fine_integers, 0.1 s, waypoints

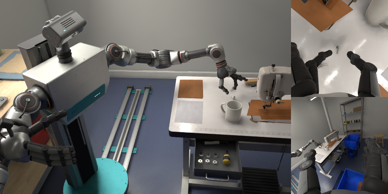R 535 -399 638, 57 82 -7, 81 -58 -12, 126, tips 0 -75 145, 23 74 147, 0 74 147, -23 74 147. L 614 647 170, 46 -6 -88, -43 -89 -16, 39, tips 0 29 145, 23 -103 129, 0 -27 147, -23 -103 129. Base. Camera 1039 -681 1115, -51 63 -59, 81 58 -8
53494,-39908,63806,-17305,-7673,-15146,12610,0,-7530,14509,2303,7365,14673,0,7365,14673,-2303,7365,14673,61354,64708,16978,-29140,7208,-7397,3881,0,2947,14496,2303,-10260,12907,0,-2705,14666,-2303,-10288,12882,0,0,0

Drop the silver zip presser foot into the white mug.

53558,-39881,63789,-17311,-7672,-15142,12610,0,-7528,14510,2303,7360,14675,0,7360,14675,-2303,7360,14675,62164,65233,15378,-29011,7253,-7522,2917,0,2494,14497,2303,-10293,12920,0,-2246,14666,-2303,-10293,12920,-25,29,3
